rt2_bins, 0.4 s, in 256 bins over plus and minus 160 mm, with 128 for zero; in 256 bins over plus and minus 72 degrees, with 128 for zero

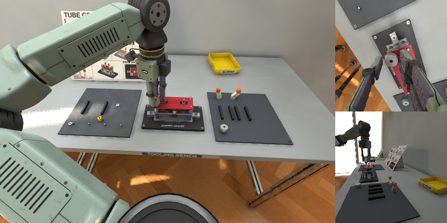R 618 44 977, 0 0 -100, 90 -44 0, 33. Base. Camera 236 1 1320, 68 1 -73, 1 -100 0

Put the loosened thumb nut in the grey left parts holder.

0 128 129 128 128 128 36 185 128 128 128
